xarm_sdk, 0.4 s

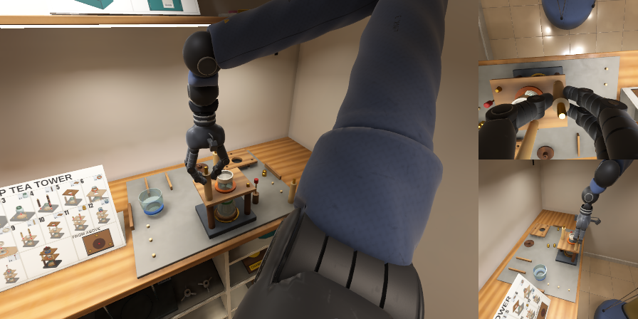R 442 -530 1075, 2 2 -100, 67 74 3, 14, tips 0 -19 176, 15 17 178, -15 19 178. Base. Head -62 32. Camera 94 -87 1483, 40 -75 -53, -88 -47 0
arm.set_servo_cartesian([442.5, -529.6, 1074.9, 178.1, 0.1, 137.7])
arm.set_gripper_position(78)
arm.move_thumb(0.0, -18.7, 176.2)
arm.move_index(15.2, 16.7, 177.9)
arm.move_middle(-15.2, 19.1, 178.1)
base.move(0.0, 0.0, 0.0)
head.move(-62.0, 31.9)

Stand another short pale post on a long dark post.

arm.set_servo_cartesian([442.3, -529.6, 1072.8, 178.1, 0.1, 137.7])
arm.set_gripper_position(0)
arm.move_thumb(0.0, -19.6, 176.1)
arm.move_index(15.2, 15.7, 177.8)
arm.move_middle(-15.2, 18.0, 178.1)
base.move(0.0, 0.1, 0.0)
head.move(-61.9, 32.0)
